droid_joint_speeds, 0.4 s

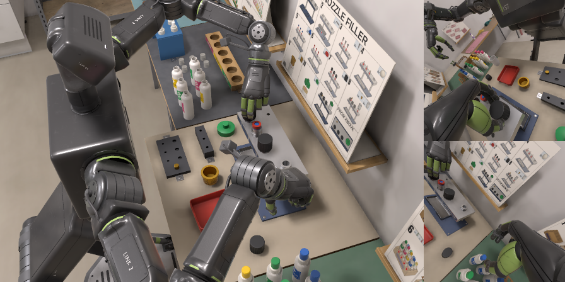R joints 143 82 -119 126 -85 71 -155, 391 -297 316, -1 0 -100, 94 34 -1, 45, tips 15 17 124, 24 77 125, 7 77 125, -10 40 66, -21 39 60. L joints 105 36 -107 86 139 -73 -79, 451 107 217, -1 1 -100, 46 89 0, 37, tips 14 -17 125, 24 -69 126, 6 -69 126, -10 -40 66, -21 -39 59. Torso joints 388. Base. Camera 126 -814 1151, 15 66 -74, 96 -27 -5

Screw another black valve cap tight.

[0.00, 0.01, 0.00, 0.00, 0.00, 0.00, 0.00, 0.53, 0.000, 0.000, 0.000, 0.000, 0.000, 0.000, 0.000, 0.000, 0.000, 0.000, 0.000, 0.000, 0.000, 0.000, 0.000, -0.06, -0.10, 0.06, -0.14, 0.00, -0.24, -0.26, 0.82, 0.009, -0.095, -0.030, -0.004, 0.034, -0.013, -0.002, 0.032, -0.016, 0.000, 0.000, -0.011, 0.002, 0.000, -0.009, 0.000, 0.000, 0.000, 0.000]
